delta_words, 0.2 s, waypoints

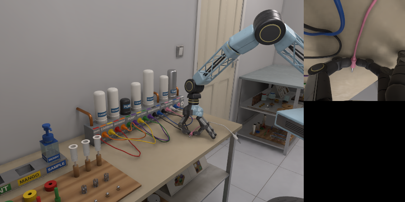R 229 612 1187, -3 98 -21, 94 -5 -34, 9, tips 0 -19 156, 30 122 159, 0 13 159, -30 121 160. Base. Camera 1415, 0 33 95, 100 0 0

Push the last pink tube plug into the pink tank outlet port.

R right 1 down 1 near 1 cw 1 close 9t500521488i500489508m500466475r500487509 B500500500
